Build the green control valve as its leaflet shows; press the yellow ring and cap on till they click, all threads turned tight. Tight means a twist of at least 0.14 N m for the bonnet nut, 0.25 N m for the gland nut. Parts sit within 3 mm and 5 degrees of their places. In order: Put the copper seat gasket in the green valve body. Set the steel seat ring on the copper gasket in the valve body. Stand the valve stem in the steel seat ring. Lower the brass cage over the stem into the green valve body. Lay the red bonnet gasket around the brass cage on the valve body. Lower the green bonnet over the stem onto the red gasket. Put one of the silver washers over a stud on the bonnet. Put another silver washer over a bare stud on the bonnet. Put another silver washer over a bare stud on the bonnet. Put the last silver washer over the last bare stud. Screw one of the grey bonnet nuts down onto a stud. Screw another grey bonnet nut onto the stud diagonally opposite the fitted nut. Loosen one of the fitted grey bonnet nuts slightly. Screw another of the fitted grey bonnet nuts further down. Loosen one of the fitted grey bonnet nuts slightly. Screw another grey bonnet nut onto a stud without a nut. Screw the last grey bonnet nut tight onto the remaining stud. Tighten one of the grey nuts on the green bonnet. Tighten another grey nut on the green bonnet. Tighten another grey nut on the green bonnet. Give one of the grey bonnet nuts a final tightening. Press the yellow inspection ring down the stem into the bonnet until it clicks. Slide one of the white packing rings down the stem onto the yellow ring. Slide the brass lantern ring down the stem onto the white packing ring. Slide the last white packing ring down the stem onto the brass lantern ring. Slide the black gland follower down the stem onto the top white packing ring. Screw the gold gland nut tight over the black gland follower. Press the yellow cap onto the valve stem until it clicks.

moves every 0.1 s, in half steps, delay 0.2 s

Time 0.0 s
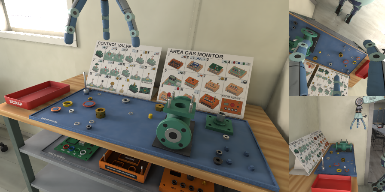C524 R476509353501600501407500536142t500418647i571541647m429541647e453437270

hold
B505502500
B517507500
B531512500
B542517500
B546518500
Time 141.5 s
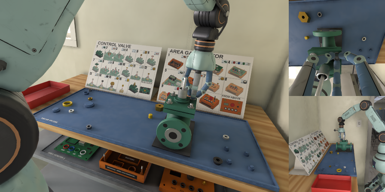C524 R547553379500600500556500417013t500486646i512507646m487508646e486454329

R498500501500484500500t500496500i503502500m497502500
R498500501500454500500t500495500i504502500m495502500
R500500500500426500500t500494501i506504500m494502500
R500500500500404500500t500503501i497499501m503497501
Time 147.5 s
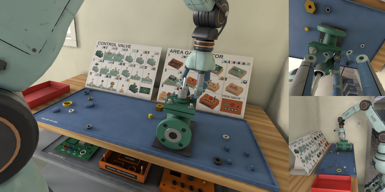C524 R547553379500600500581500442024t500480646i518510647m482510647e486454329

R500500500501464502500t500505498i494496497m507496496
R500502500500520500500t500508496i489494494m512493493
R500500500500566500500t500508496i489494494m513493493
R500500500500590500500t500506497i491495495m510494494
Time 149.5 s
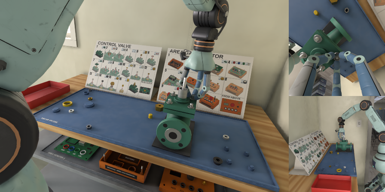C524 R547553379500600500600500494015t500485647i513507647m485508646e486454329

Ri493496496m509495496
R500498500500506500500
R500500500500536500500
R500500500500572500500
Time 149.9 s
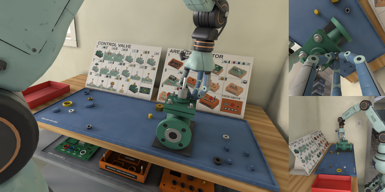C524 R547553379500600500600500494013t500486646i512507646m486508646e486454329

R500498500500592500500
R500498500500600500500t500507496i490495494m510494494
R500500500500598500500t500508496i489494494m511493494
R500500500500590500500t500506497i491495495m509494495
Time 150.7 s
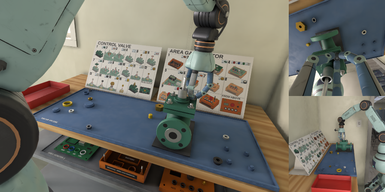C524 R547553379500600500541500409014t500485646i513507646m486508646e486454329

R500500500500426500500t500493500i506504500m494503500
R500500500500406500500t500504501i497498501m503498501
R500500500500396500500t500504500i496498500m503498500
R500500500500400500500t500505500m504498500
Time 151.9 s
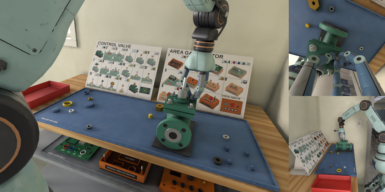C524 R547553379500600500582500442013t500487646i512507646m487508646e486454329

R500498500500556500500t500502499i497498499m503498499
Rt500499500i501500500m499501500
R497500499500484500500t500497500i503502500m497502500
R497500499500454500500t500495500i504502500m496502500
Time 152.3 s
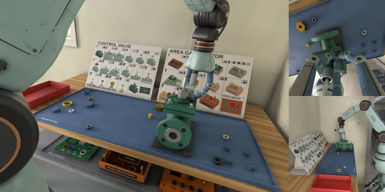C524 R547553379500600500541500409014t500486646i513507646m486509646e486454329

R500500500500426500500t500493500i506504500m495503500
R500500500500404500500t500504500i497498500m503498500
R500500500500396500500t500504500i496498500m504497500
R500500500500400500500t500504500
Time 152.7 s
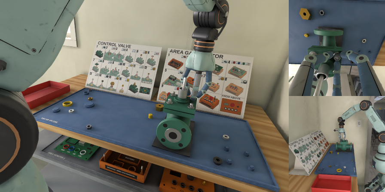C524 R547553379500600500574500433025t500480646i518510646m482511646e486454329

R500500500500428500500t500502500i499500500
R500500500500466500500t500504498i495497497m505498497
R500500500500520500500t500507497i490494495m510495495
R501500502500566500500t500510495i487492492m513493492
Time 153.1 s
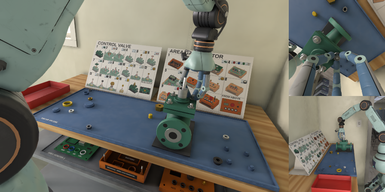C524 R547553379500600500599500490016t500485647i514508647m485508647e486454329

R500500500500590500500t500508496i490494494m510494494
R500498500500602500500t500506497i492496496m509495496
R500498500500598500500t500507497i491495495m510494495
R500498500500590500500t500506497i492496496m508495496
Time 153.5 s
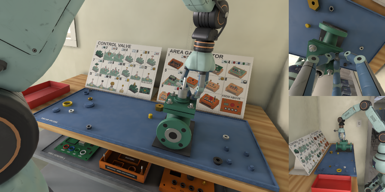C524 R547553379500600500582500443013t500486646i513507646m487508645e486454329

R500498500500558500500t500502499i497498499m503498499
R500500500500520500500t500499500i501500500m499500500
R500500500500484500500t500497500i503501500m497501500
R500500500500454500500t500495500i504502500m496502500
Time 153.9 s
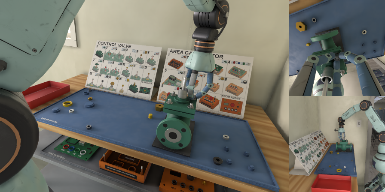C524 R547553379500600500541500409014t500486646i513507646m486508646e486454329

R500500500500424500500t500493500i505503500m494503500
R500500500500406500500t500503501i497499501m503499501
R500500500500396500500t500503501i497499501m504498501
R500500500500402500500t500504500i496498500m504498500
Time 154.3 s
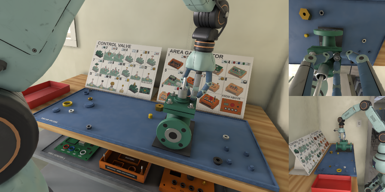C524 R547553379500600500575500434025t500480646i517510646m481510646e486454329

R500500500500428500500t500505500i495497500m506497500
R500500500500458500500t500504498i495497497m506497497
R500500500501482502500t500508496i491495494m510494494
Rt500511494i487492491m514492491
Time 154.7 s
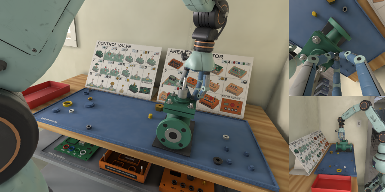C524 R547553379500600500600500490015t500485647i513508647m486508648e486454330

Rt500510495i488493493
Rt500508496i490494495m511494494
R500498500500506500500t500506497i493496496m509496495
R500498500499536498500
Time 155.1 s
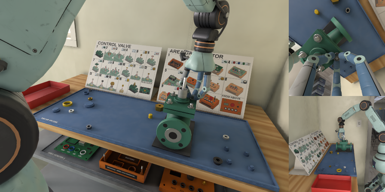C524 R547554379500600500600500495012t500486646i512507646m487507646e486454330

R500498500499572498500
R500498500500594500500t500507497i491495496m509494496
R500498500500600500500t500508496i490494494m510493494
R500498500500598500500t500509496i488493494m512492494
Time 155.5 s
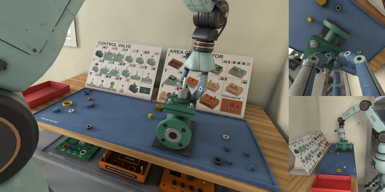C524 R547554379500600500595500468013t500486646i512507646m487508646e486454330

R498498501500588500500t500507497i491495495m509494495
R498498501500558500500t500502499i497498499m503498499
Rt500499500i501501500m499501500
R498498501500484500500t500496500i503501500m497502500
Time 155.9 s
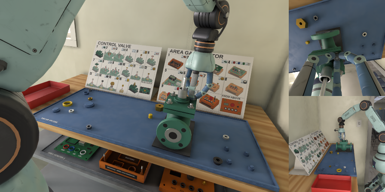C524 R547554379500600500544500410013t500486646i512507646m487508646e486454329

R500500500500454500500t500495500i504502500m496502500
R500500500500426500500t500493501i506503500m494503500
R500500500500404500500t500504500i497498500m504497500
R500500500500396500500t500505500i496498500m504497500
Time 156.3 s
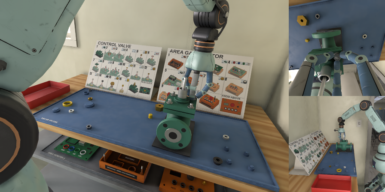C524 R547553379500600500555500416020t500482646i515508646m484510647e486454329

R500500500500400500500t500505500m505497500
R500500500502426499500t500502500i495498500m501500499
R500500500500464500500t500503498i496498498m507497497
R500500500500520500500t500507496i491495495m512494494
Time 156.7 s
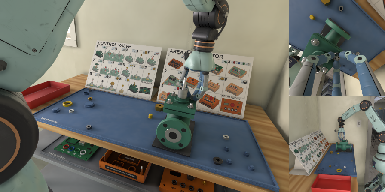C524 R547553379500600500598500482017t500484647i514508647m484508648e486454330

R500500500500566500500t500509495i490494493m513492493
R500500500500590500500t500506497i492495495m510494495
R500500500500600500500t500507497i491495495m510493494
R500498500500598500500t500508496i489494494m511493493
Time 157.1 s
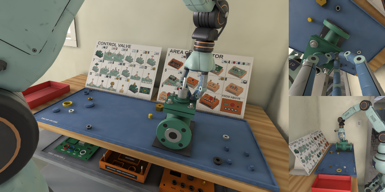C524 R547553379500600500591500459013t500486646i512507646m487508646e486454329

R500498500500588500500t500506497i491496495m509494495
R498498501500556500500t500502499i497499499m503498499
R498498501t500499500i501501500m499501500
R500500500500484500500t500497500i503501500m497502500
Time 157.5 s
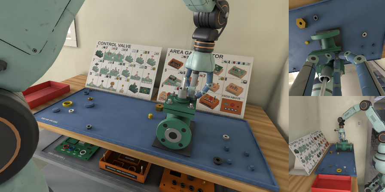C524 R547553379500600500545500411013t500486646i513507646m487508646e486454329

R500500500500454500500t500495500i504502500m495502500
R500500500500426500500t500493500i505503500m494503500
R500500500500406500500t500503501i497499500m503497500
R500500500500396500500t500503501i496499500m504497500
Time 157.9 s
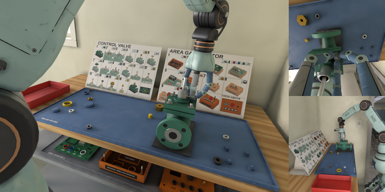C524 R547553379500600500561500421021t500482646i516509646m483510646e486454329

R500500500500402500500
R500500500500428500500t500505500i496498500m501500500
R500500500500464500500t500503499i498498499m504499498
R500500500500520500500t500506497i493496496m509495496
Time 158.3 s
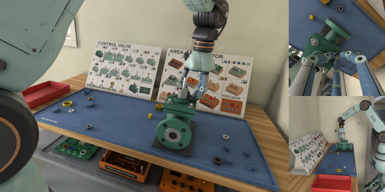C524 R547553379500600500598500482017t500484647i514509646m485508647e486454329

R500500500500566500500t500509495i489493493m514492493
R500500500500592500500t500509495i488493493m513491493
R500500500500600500500m512492493
R500498500500598500500
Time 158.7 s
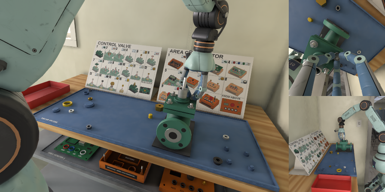C524 R547554379500600500591500459013t500486646i512507646m487508646e486454329

R500498500500588500500t500506497i491496495m509494495
R500498500500558500500t500502499i497498499m503498499
Rt500499500i501501500m499501500
R498500501500484500500t500497500i503502500m497502500
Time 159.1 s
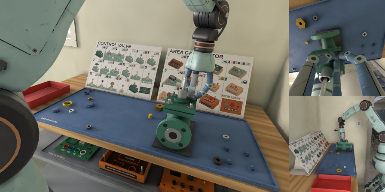C524 R547554379500600500545500410013t500486646i512507646m487508646e486454329

R498500501500454500500t500495500i504503500m496502500
R500500500500424500500t500493500i506503500m495503500
R500500500500404500500t500503501i498498501m503498501
R500500500500398500500t500504501i497498501m504498500
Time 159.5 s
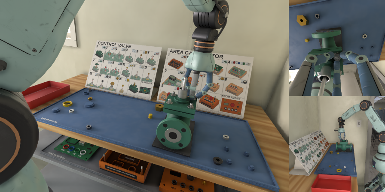C524 R547553379500600500561500421021t500481646i516509646m484510646e486454329

R500500500500402500500m505497500
R500500500501428502500t500505500i495497500m501499500
R500500500501460502500t500504498i495497497m506497497
R500500500500482500500t500507496i491495494m511494494
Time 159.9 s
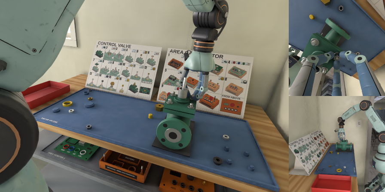C524 R547553379500600500598500482017t500484647i515508647m485509647e486454329

R500500500m511494494
Ri492496496
hold
R500498500500506500500t500506497
R500498500500536500500i492495496
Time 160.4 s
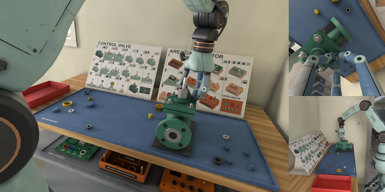C524 R547554379500600500600500495013t500486646i512507646m486508646e486454330

R500498500500570500500t500507497m510494495
R500498500500592500500i490495495m511493494
R500498500500602500500t500508496i489494494m512492493
R500498500499598498500t500509495i488494493m513492492
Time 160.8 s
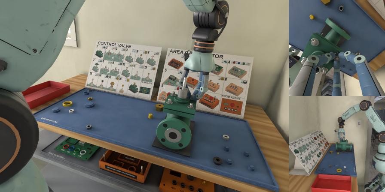C524 R547554379500600500595500468013t500486646i513507646m487508646e486454330

R500498500499588498500t500507497i491495495m510494495
R500498500500556500500t500502499i497499499m503498499
R500498500500522500500t500499500i501501500m499501500
R498498501500484500500t500497500i503502500m497502500
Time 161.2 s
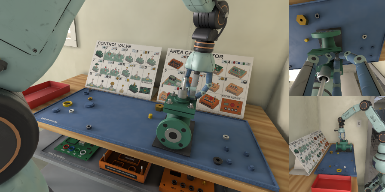C524 R547554379500600500549500413013t500486646i513507646m487508646e486454329

R498500501500454500500t500495500i504503500m496502500
R500500500500426500500t500493500i506504500m494503500
R500500500500404500500t500504500i497499500m504498500
R500500500500396500500t500504500i497498500m504498500
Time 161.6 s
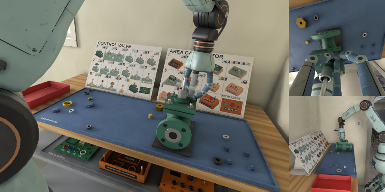C524 R547553379500600500555500416019t500483646i516509646m484509646e486454329

R500500500501400502500
R500500500501428502500t500502500i496498500m500500499
R502500499500466500500t500499500
R500500500500520500500t500499500i500501500m502499499
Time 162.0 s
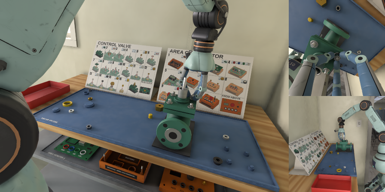C524 R547553379500600500597500476018t500484646i515508646m484509647e486454330

R500500500500566500500t500504498i496498497m507496497
R500500500500592500500t500508497i492495495m511494496
R500500500500602500500t500509496i489494494m512492494
R500500500500598500500t500509496i488494494m512492493
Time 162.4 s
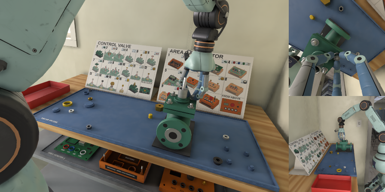C524 R547553379500600500597500476017t500484646i514508647m485509646e486454329

R500500500500588500500t500507497i491495495m510493495
R498500501500558500500t500502499i497498499m503498499
Rt500499500i501501500m499501500
R500500500500484500500t500496500i503502500m497502500
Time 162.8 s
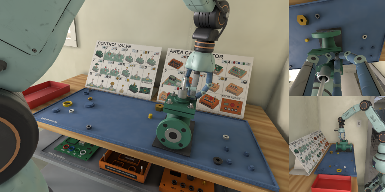C524 R547554379500600501549501413013t500486646i513507646m487509646e486454329

R500500500500454500500t500495500i504502500m495502500
R500500500500426500500t500494500i505503500m494502500
R500500500500406500500t500503501i497499501m503497501
R500500500500398500500t500503501i497499501m503497501
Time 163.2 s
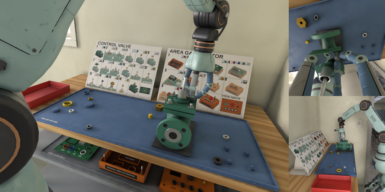C524 R547554379500600501555501417020t500482646i516509646m485511646e486454329

R500500500500402500500t500504500i496498500m504497500
R500500500500428500500t500505500i495497500m505497500
R500500500500464500500t500504498i495497497m506497497
R500500500500518500500t500507497i491495495m511494494
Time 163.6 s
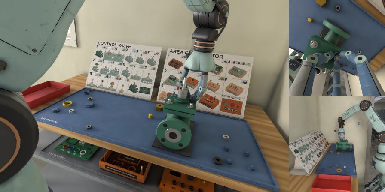C524 R547553379500600500597500475018t500483647i515509647m484509647e486454330

R500500500500566500500t500508495i489494493m513493492
R500500500500592500500t500506497i491495495m510494494
R500500500500602500500t500507497i490495495m511494494
R500498500500600500500t500508496i489494494m512493493
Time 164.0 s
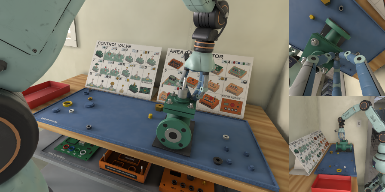C524 R547554379500600500595500468014t500486646i513507646m486508647e486454330

R500498500500588500500t500506497i491495495m509494495
R498498501500556500500t500502499i497498499m503498499
Rt500499500i501501500m499501500
R498500501500484500500t500497500i503502500m497502500
